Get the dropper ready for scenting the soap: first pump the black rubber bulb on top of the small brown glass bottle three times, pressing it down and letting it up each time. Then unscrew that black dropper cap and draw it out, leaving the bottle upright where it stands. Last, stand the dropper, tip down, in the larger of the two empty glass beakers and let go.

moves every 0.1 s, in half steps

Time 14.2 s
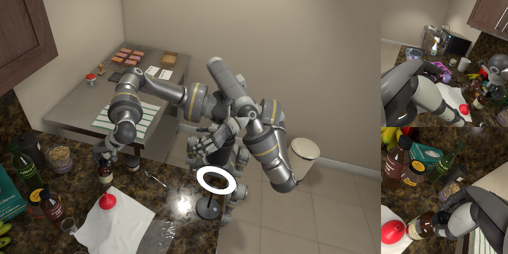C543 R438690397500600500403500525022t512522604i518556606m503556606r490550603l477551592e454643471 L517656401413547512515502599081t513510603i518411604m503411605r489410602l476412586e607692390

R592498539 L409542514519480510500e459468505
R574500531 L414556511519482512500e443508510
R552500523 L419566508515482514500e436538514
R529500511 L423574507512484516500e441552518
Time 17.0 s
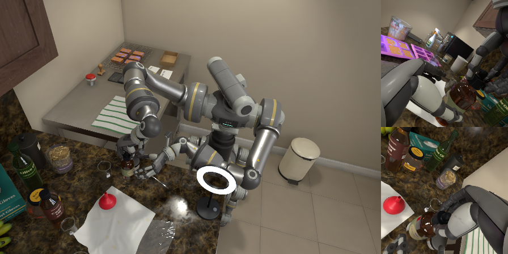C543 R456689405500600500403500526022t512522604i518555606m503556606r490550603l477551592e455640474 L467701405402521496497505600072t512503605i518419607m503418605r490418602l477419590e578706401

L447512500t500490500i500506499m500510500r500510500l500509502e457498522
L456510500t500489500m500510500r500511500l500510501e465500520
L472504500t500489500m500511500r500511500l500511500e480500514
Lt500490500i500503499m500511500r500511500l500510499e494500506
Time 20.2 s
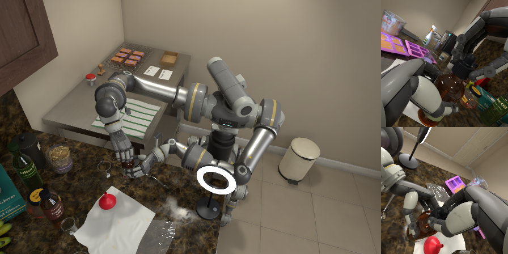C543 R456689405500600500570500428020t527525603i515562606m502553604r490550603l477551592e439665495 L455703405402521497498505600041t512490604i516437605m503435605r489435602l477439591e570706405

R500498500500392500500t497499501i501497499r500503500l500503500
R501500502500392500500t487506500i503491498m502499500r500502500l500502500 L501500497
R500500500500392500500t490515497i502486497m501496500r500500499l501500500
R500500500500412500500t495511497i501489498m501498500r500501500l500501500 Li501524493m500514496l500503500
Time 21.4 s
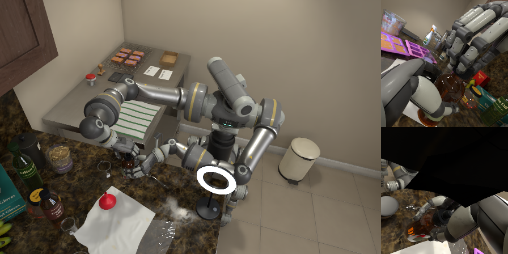C543 R456689405500600500596500530040t512513605i518566605m503566605r490565602l476568592e446659470 L455704405402521497497505600041t512490604i518437605m503435606r490435602l477439591e571706405

R506506506500528500500
R507506508500554500500
R506502503500580500500
R504500502500594500500
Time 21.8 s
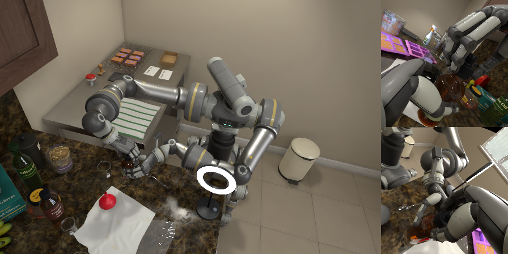C543 R457690406500600500600500491040t512513605i518565606m503565605r490565602l477568592e442661480 L455704405402521497498505600041t512490604i518437605m503435606r490435602l477439591e571706405

R503498501500598500500
R503500498500598500500
R503500498500598500500
R503500498500598500500
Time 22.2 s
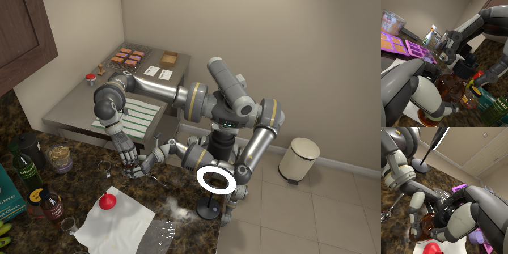C543 R457690406499600501567501426040t512513605i518565606m503565605r490565602l477568592e439666496 L455704405402521497498505600041t512490604i518437605m503435606r490435602l477439591e571706405

R502498496499598498500e495524535
R502498496499598498500
R501500497500598500500
R501500497500598500500
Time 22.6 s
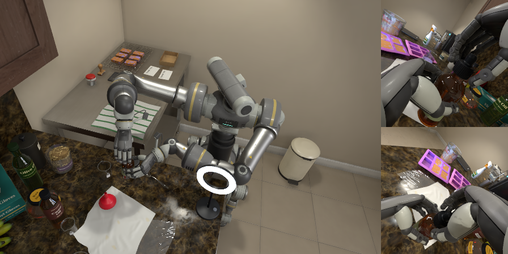C543 R458690405500600500509500400040t512513605i518565606m503565605r490565602l477568592e439668501 L455704405402521497498505600041t512490604i518437605m503435606r490435602l477439591e571706405

R500500496500598500500
R498500497500600500500e516444468
R498500497500600500500
R498500497500598500500
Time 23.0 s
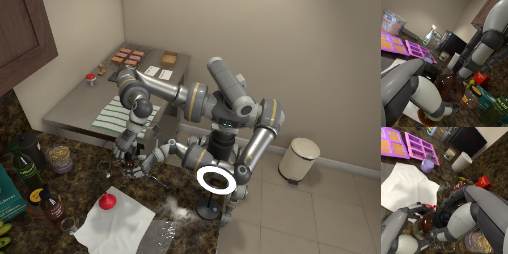C543 R457690405500600501432501427040t512513605i518565606m503565605r490565602l477568592e442656495 L455704405402521497498505600041t512490604i518437605m503435606r490435602l477439591e571706405

R498498497498598501500
R497498499498598501500
R497500499500598500500t500501500i500499500m500499500r500499500e541452428 Lt506453481m500515495l500503500
R497502499500598500500t500505500i500495500m500496500r500496500l500496500
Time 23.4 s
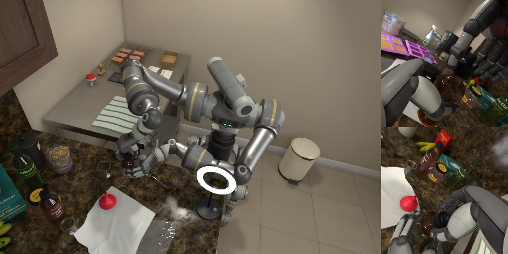C543 R457690405500600500400500492039t512513605i518565606m503565605r490565602l477568592e451642481 L455704405402521497498505600041t513490604i518437605m503435605r490435602l477439591e571706405

R497502499500598500500t500506500i500495500m500495500r500495500
R498498501500580500500i500494500m500495500r500495500l500496500
R498498501500554500500t500505500i500494500m500495500r500495500l500495500 Lt503452480i499524492
R498500501500530500500t500505500i500494500m500495500r500495500
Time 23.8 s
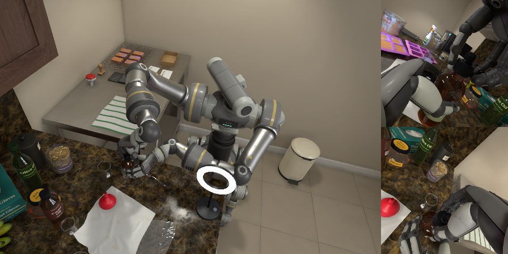C543 R456689404500600500411500545029t512518605i518559606m503560605r490560602l476563592e458638469 L455704405402521497498505600041t515490604i518437605m503436605r490436602l477440591e570706405

R498500501500512500500t501500500i500494500m500495500r500495500l500495500
Ri500499500m500495500r500495500l501495500
Rm500494499r500495500l501495500
Rt501505499i500497499m500499499r500494500l500494500
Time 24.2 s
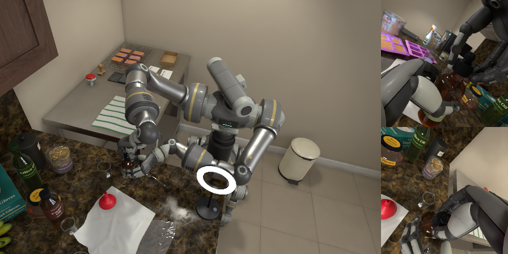C543 R456690405500600500415500553025t512517605i518555606m503554606r490553602l477556592e459638469 L455704405402521497498505600041t515490604i518436605m503436605r489436602l477440591e571706405

Rt501515497i500492498m500498499r500495500l500493500
R502500499500482500500t502522494i499489497m500496498l500495500
R502500499500460500500i499489497 Lt502452479i499525492l501502500
R503498501500434500500i499488497m500494498r500499500
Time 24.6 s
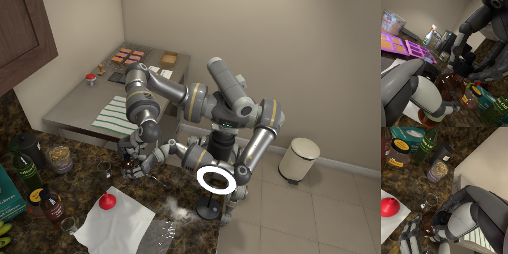C543 R456690404500600500409500541022t513521604i518555606m503554605r490548602l477550592e458638471 L455704405402521497498505600041t515490604i518436605m503436605r489436602l477440591e570706405

R503500501499410498500i500487496e460526562
R503500501499398498500i499486496
R503498501500394500500i499486495
R504500502500394500500t500519495m501494498 Lt501452480m501515495
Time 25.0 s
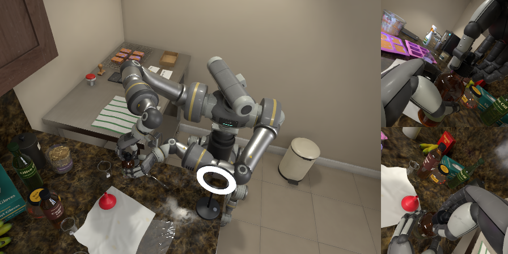C543 R457690404500600500405500469021t513521604i517555606m503554605r490548602l477549592e448646486 L455704405402521497498505600041t515490604i517436605m503436605r489436602l477440592e571706405

R504500502500396500500t500520494i500485495
R502498503500396500500t500522493i499484495m501493497
R502496503500394500500t500524492i499483494m501492497
R502498503499396498500
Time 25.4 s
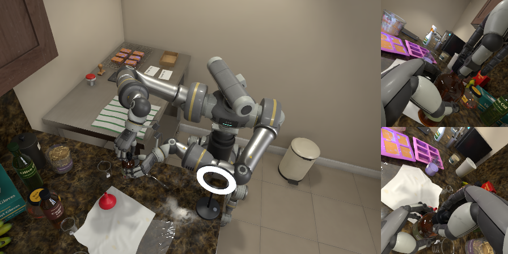C543 R458689405500600500455500410021t513521604i518555606m503554605r490548602l477549592e441661499 L455703405402521497498505600041t513490604i517437605m503435605r489435602l477440592e571706405

R500498504499398498500t500523492e486554520
R500498504500398500500
R500498504500398500500
R500498504500398500500
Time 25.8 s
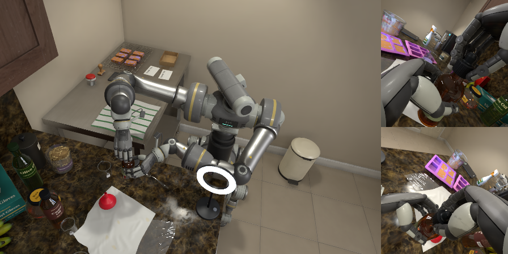C543 R458689406500600501530500405021t512522604i518555606m503555606r490548602l477549592e439669501 L455704405402521496498505600041t512490604i517437605m503435605r489435602l477439592e571706405

R498498504500396500500
R497498502498394501500e505476441 Lt503453481i500523494
R498498501498394501500
R499498503500394500500
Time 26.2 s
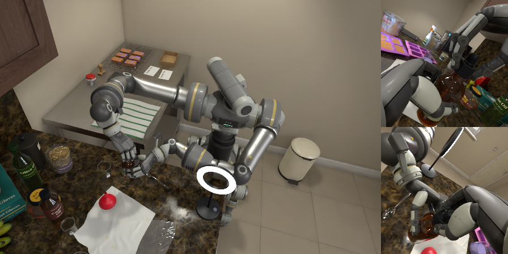C543 R457689406500600500584500445021t511522604i518555606m503556606r490548602l477549592e440664489 L455704405402521496497505600041t512490604i518437605m503435605r490435602l477439592e570706405

R499496503500394500500
R498498501499410498500t501511497i499491497m500495498
R497498499499436498500t501500500i500501500m500499500 Lt504454482i499522493l500503500
R498498501500462500500t501500500m500501500r500501500l500501500
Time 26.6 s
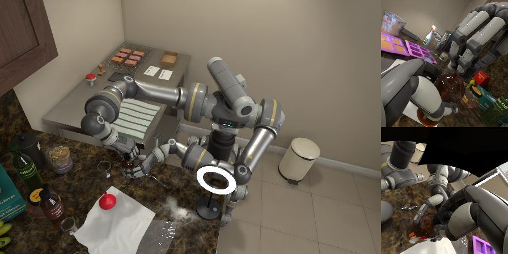C543 R457689406500600500598500517023t511521604i518556606m503556606r490548602l477549592e445659474 L455704405402521496497505600041t512490604i518437605m503436605r490435602l478439592e570706405

Rt500499500
Ri500501500m500500499r500502500l500502500
Rt500499500m500501500r500502500l500502500
Rt500496500i500505500m500505500r500506500l500506500
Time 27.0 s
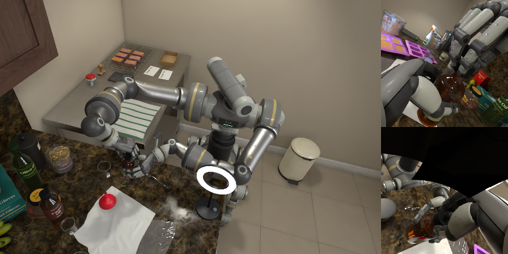C543 R457689406500600500597500524026t511520604i518558606m503558606r490549602l477551592e445659473 L455704405402521496497505600041t512490604i518437605m503435605r490435602l477439592e571706405

Rt501493500i500507499m501508499r500512500l501509500
Ri500507499m501508498l501512500
Rm500504499r500511500l500511500
Rt501499500m500501500 Lt505454482l500503500
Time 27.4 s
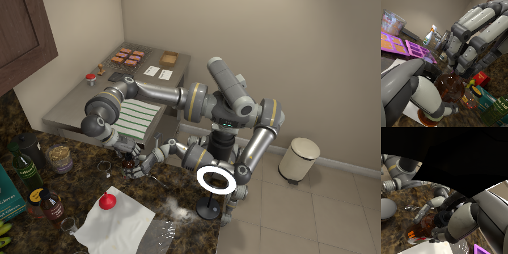C543 R457689406500600500597500524040t512514604i518565605m504567605r490562602l478564592e445659473 L455704405402521497497505600041t512490604i518437605m503435605r490435602l477439592e571706405

R500500500500502500500m500499500
R503500501500516500500i499499500 L500498500499500498500
R503500501500536500500m500499500 L501498502500500496500
R503500501500564500500 L501498502501500495500
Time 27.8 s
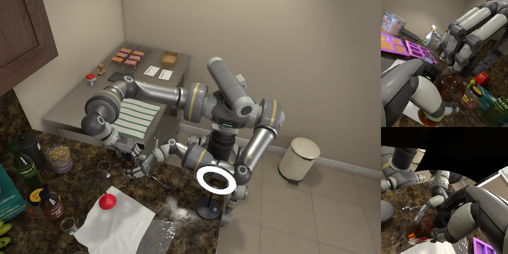C543 R457689406500600500599500511040t513513604i517565605m504566605r489566602l477567592e444659476 L455704405403522496498505600041t513490604i518437605m503436605r490435602l477440592e571706405

R503500501500588500500 L504498502502500492500
R503500501500600500500 L504498502501500490500
R504498500500602500500 L503498501500500493500
R504498500500602500500 L502500499501500495500
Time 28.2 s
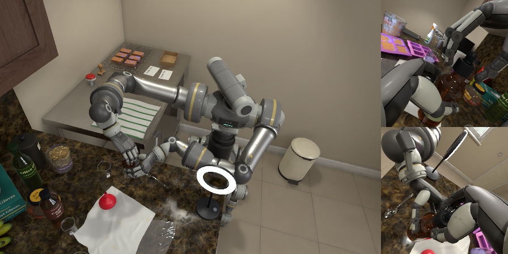C543 R457689406499600501582501443039t513513604i517565605m503565605r490566602l477567592e440664492 L456704405404528497498504600041t513490604i518437605m503436605r490435602l477440592e570704404

R503500498499602498500e491534556 L502500499501500495500e501486497
R502500496499602498500
R501500497500602500500
R502498496500604500500
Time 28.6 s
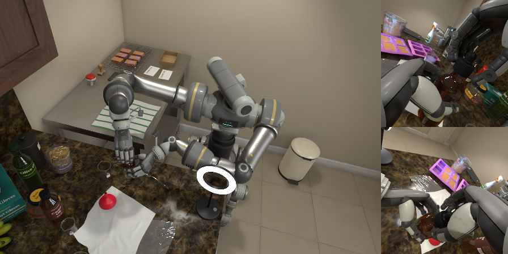C543 R458689406500600501519501402039t513513604i517565605m503565605r490566602l477567592e439668501 L456704405405530497498503600041t513490604i518437605m503436605r490435602l477440592e570702404

R500498496500604500500
R498500497500604500500e511456480
R499500498500602500500 Lt504453481i499523493l501503500
R500500496500602500500
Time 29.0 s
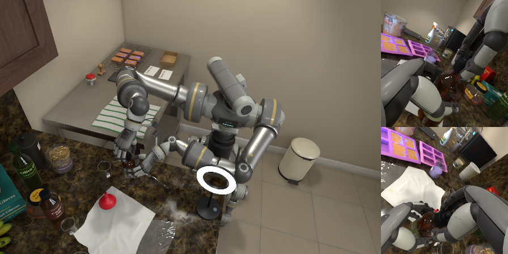C543 R458689405500600501445501416039t513513604i517565605m503565605r490566602l477567592e441659498 L456704405405530497498503600041t513490604i518437605m503436605r490435602l477440592e570702404

R498500497498604501500
R499500498498604501500
R497500499499602498500t500501500i500498500m500498500r500498500e543442427
R496500498500602500500t500505500i500495500m500495500r500495500l500497500
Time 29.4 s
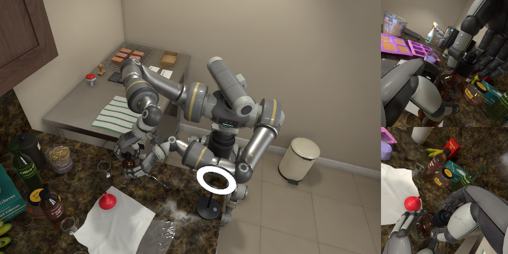C543 R457689405500600500402500479039t513514604i517564605m503565605r490565602l477567592e450643484 L456704405405530497498503600041t513490604i518437605m503436605r490435602l477440592e570702404

R497500499500598500500m500495500r500495500
R498498501500576500500t500504500i500495500m500495500r500494500l500497500
R498498501500548500500t500504500i500495500m500495500r500494500l500497500 L501498502
R498500501500524500500i500495500m500495500r500494500l500496500
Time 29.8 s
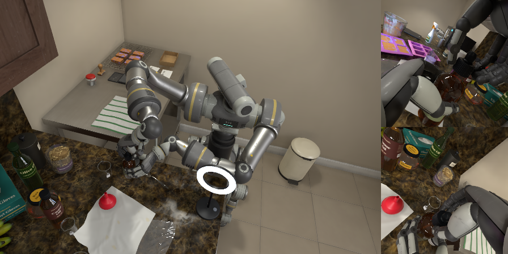C543 R457689405500600500406500535027t513519604i517558605m503559605r490558602l477563592e458637472 L456704405405530497498503600041t513490604i518437605m503436605r490435602l477440592e570702404

Rt500503500i500495500m500495500r500494500l500496500
Rt500499500i501500500m500495500r500494500l500496500
Rt501508498i500496499m500498499r500497500l500494500
R500500500t502518495i500492497m500497498l500493500
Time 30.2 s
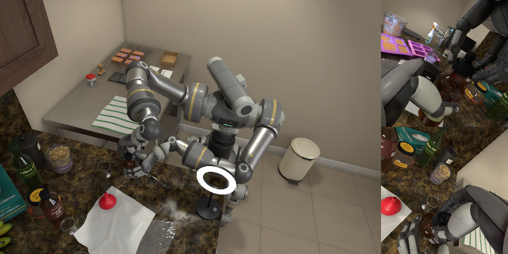C543 R457689405500600500408500539024t513519604i518556605m503555606r490551602l477558592e458637472 L456704405405530497498503600041t513490604i518437605m503436605r490435602l477440592e571702404

Rt502522494i499490497m500496498
Rt502522493i500489496m500494497 Lt502463490i499518496m501512496r500504500l501502500
Rt502523492i499487496m500493497 Lt500487499i499506499m500504499r500501500l500501500
Rt502523492i500486496m501492497 Lt500501500i500499500m499500500r500499500l500499500
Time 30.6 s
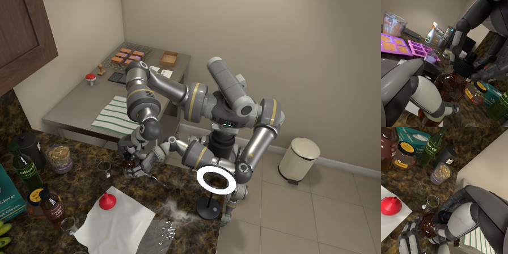C543 R457689405500600500408500539021t513522604i518556605m503556605r490551602l477552592e458637472 L456704405405530497498503600042t513491604i518437605m504436605r489435602l477440592e570702404

Rt502525491i499484495m501490497r500498500l500498500 Lm500499500
Ri499483495 Li501499500m500499500r500499500l500498500
Rt502526490i499483494 Lt500499500m500499500r500498500
Rt502523492i499486495 Lt501501500i500497500m500497500r500497500l500496500
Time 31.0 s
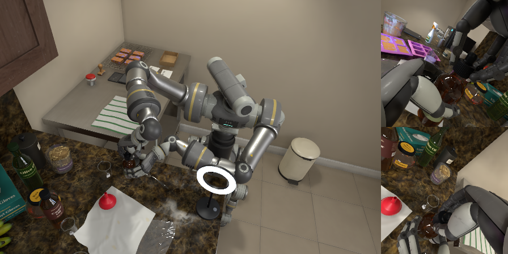C543 R457689405500600500408500538021t513523604i518555605m503556606r490550602l477551592e458637472 L456704405405530497498503600046t513493604i518435605m503434605r489434602l477438592e570702404

Rt501519494i499488496m500492497 Lt501505499i500493500m500493500r500494500l500492500
Li499491500m500491500r500491500l500488500
Lt499502500m500494500r500493500
R496498498 L504498500l501497500
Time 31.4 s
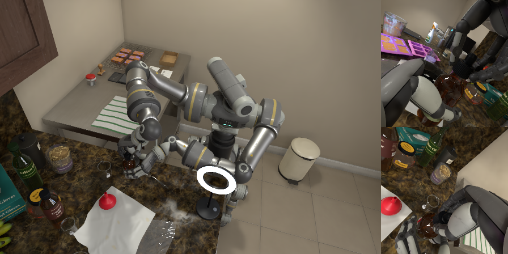C543 R457689405500600500408500538021t513522604i518555605m503556606r490549602l477550592e458637472 L456704405405530497498503600059t514497604i518426605m503425606r489425602l477426592e570702404

R475498489 L522492501t499502501i500496500m500496500r500495500l500495498
R451500480 L540486502t500505500i500493500m500493500r500493500l500493497
R427500470 L556474505t500508500i500490500m500490500r500491500l499491496e541490474
R412500463 L564462511t500510499m500489500r500490500l500492497e546474471
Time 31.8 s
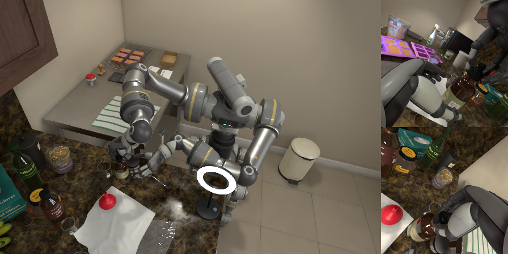C543 R447689400500600500408500538021t513522604i518555605m503556606r490549602l477550592e457639470 L464700406405530497498503600071t513502604i518418606m503418606r489418602l477422590e576702400

R406500462t502521493i499487496m501491497 L566450518t500509499i500493499e544446472
R405500463t502523492i499486495 L561446522r500496500l499493497e537438476
R404500461t502526490i499484494m501490496 L555448524i500497499e531452482
R404502458t502527489 L549454520e524488489
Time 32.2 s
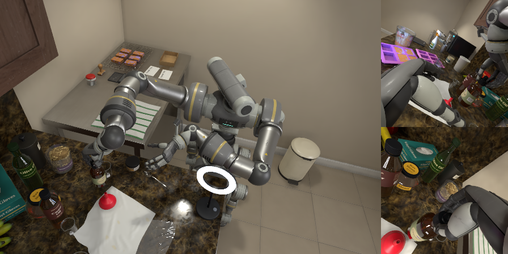C543 R426689392501600501408500539021t512522604i517555605m503556606r490549602l477550592e458644462 L478689410405530497498503600081t513511603i518411604m503411606r489410602l476414587e585691395

R407512459 L540462516l500498499e518502494
R414526464 L529472514
R443554477 L516484507
R475580489
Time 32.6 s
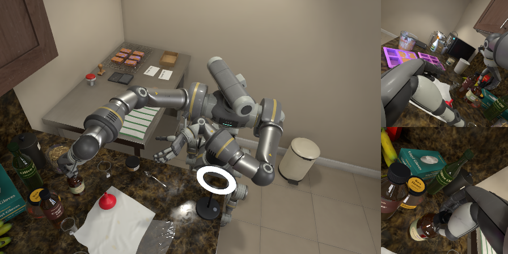C543 R410694385501600501408500539020t512523604i517555605m503556606r490549602l477550592e460654450 L484683413405530497498503600081t513511603i518411604m503411606r489410602l476412586e588690395

R493580495t502523492i500485495
R499562498t501518494i500488496m501491496 L498498501
R502540499
R501528502
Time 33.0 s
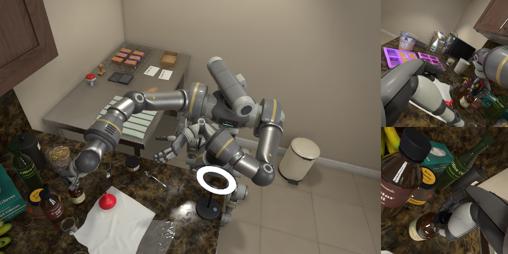C543 R408710383500600500408500538021t512522604i518555605m504556606r490549602l477550592e457659449 L484683413405530497498503600081t513511603i518411604m503411606r489410602l476412586e588690395

R501522502
R500518500
Rt502521493
Rt503523492i499487496m500491497 L499502498
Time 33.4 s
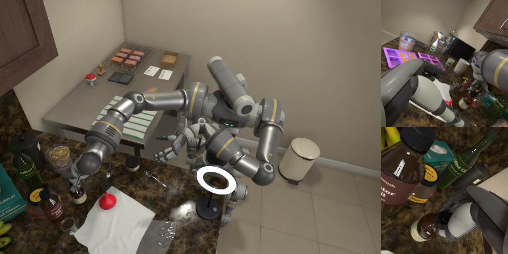C543 R408713384500600500408500538021t512522604i518554605m504556605r490549602l477550592e457660450 L484683413405530497498503600081t513511603i518411604m503411606r489410602l476412586e588690395

Rt503526490i499485495m500490496
R500510500t504527490
hold
Rm501489496
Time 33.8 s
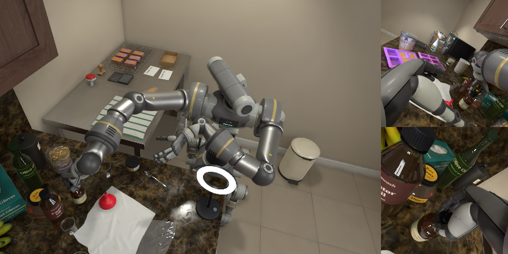C543 R408713384500600500408500538020t512522604i518554605m503556605r490549602l477550592e457660450 L485683413405530497498503600081t513511603i518411604m503411606r489410602l476412586e588691395

R499510498
hold
L497500499
hold
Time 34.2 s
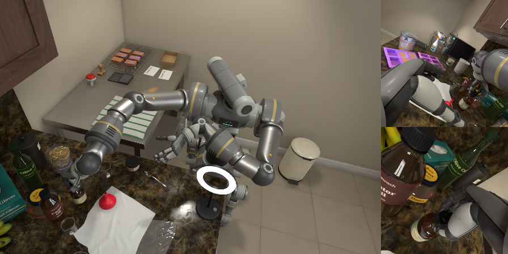C543 R408713384500600500408500538020t512522604i518554605m503556605r490549602l477550592e457660450 L484683413405530497498503600081t513511603i518411604m503411606r489410602l476412586e588691395

hold
hold
R499510498500476500500
R502510499500452500500
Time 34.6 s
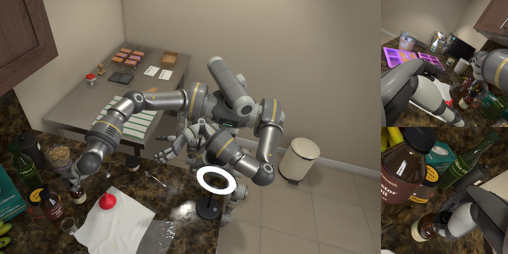C543 R408713384499600500405500532020t513523604i518554605m503556605r490549602l477550592e456659452 L484683413405530497498503600081t513511603i518411604m503411606r489410602l476412586e587691395

R501510502502430499500 L497498499
R502510499502416499500
R504510500501410497500
R505510501501408497500t501526490i499484494
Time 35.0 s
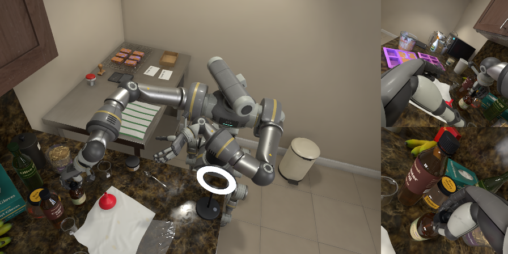C543 R409713384500600500403500475020t514523604i518555605m503556605r490549602l477550592e448658467 L484683413405530497498503600081t513511603i518411604m503411606r489410602l476412586e587690395

R504510502500408500500
R502510503500408500500
R502510503500412500500
R500510504500416500500
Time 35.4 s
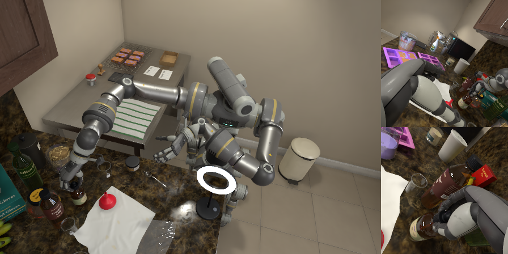C543 R410713384500600500440500420020t514523604i519554605m503556605r490549602l477550592e442664479 L484683413405530497498503600081t513511603i518411604m503411606r489410602l476412586e587690395

R499510505502416499500
R499510505502418499500e491542496
R497510506500418500500e493544481
R497510506500416500500
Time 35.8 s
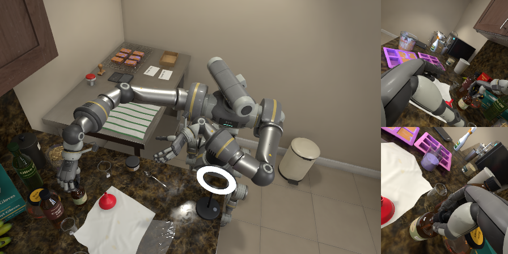C543 R410713384500600500489500401020t514523604i519554605m503556605r490549602l477550592e440672479 L484683413405530497498503600081t513511603i518411604m503411606r489410602l476412586e587691395

R499510505500422500500
R498510504500440500500t499526490
R497506502502462499500
R498498501503482501500
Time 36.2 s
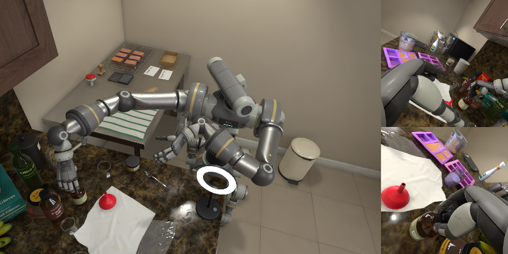C543 R410712385500600499540499408020t513523604i519554605m503556605r490549602l477550592e442674468 L484683413405530497498503600081t513511603i518411604m503411606r489410602l476412586e587691395

R498488501
R498476501500498500500t501524492i498485495m501489496
R500476500t501517495i498488497m501490497
R502488499t502518495
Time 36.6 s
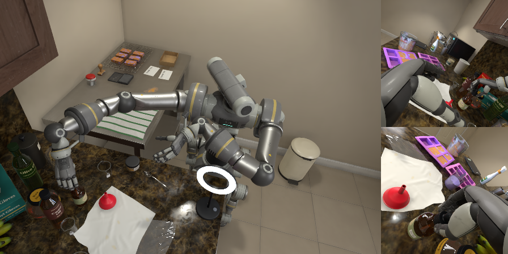C543 R409708385500600500543500410021t511522604i518554605m504556605r490549602l477550592e443673466 L484682413405530497498503600081t513511603i518411604m503411606r489410602l476412586e587690395

Rt503519494i499489496m500491497
hold
hold
R500472500500510500500
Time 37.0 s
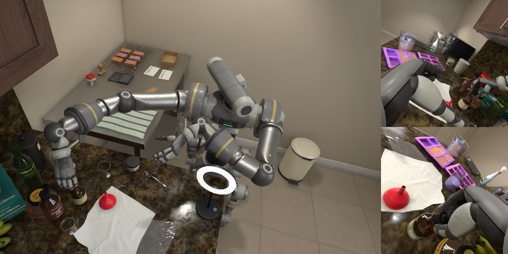C543 R409708385500600500543500410021t512522604i517554605m503556606r490549602l477550592e443672466 L484683413405530497498503600081t513511603i518411604m503411606r489410602l476412586e587691395

R502442499500520500500
R502424499500526500500
R502420499500528500500
R499422498500528500500
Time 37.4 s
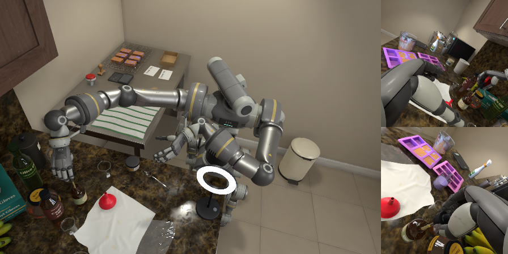C543 R410693385500600500526500403021t512522604i517554605m503556606r490549602l477550592e444665469 L484682413405530497498503600081t513511603i518411604m503411606r489410602l476412586e587690395

R500428500500524500500
R505448513500516496500
R514470529497508490500
R526496552495504487500
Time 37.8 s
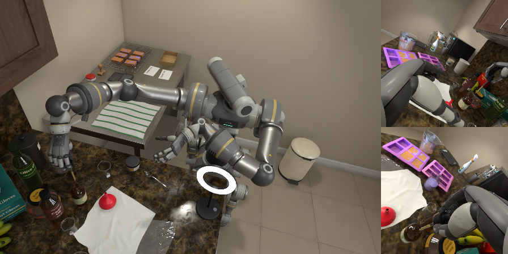C543 R411681388503600499513498401021t512522604i517554605m503556606r490549602l477550592e444661473 L484683413405530497498503600081t513511603i518411604m503411606r489410602l476412586e587691395

R538514573494502485500
R546524587488500491500t502521493i500488496
R550526587482498501500t503524492i500487496m501490496
R548520576481496515500t503526490i499485495
